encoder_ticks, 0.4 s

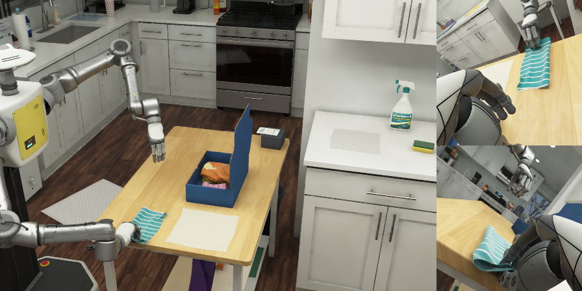R joints 34 51 -41 82 132 -56 -85, 601 -190 13, 6 56 -83, 9 82 56, 3, tips 18 45 132, 24 61 134, 6 67 135, -11 62 131. L joints 96 75 -114 124 85 -20 7, 577 215 172, 0 0 -100, -50 87 0, 44, tips 14 -21 134, 25 -81 135, 7 -81 135, -11 -81 131. Torso joints 739. Base. Camera 1273 -1701 1245, -18 87 -45, 98 21 0
2434,2623,1580,2985,3553,1410,1077,3,18,45,132,24,61,134,6,67,135,-11,62,131,3140,2903,753,3459,3010,1821,2132,44,14,-21,134,25,-81,135,7,-81,135,-11,-81,131,739,0,0,2048

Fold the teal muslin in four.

2434,2623,1579,2985,3552,1410,1077,0,17,47,132,24,59,135,6,64,135,-11,60,131,3140,2903,753,3458,3010,1821,2132,44,14,-21,134,25,-81,135,7,-81,135,-11,-82,131,739,0,0,2048
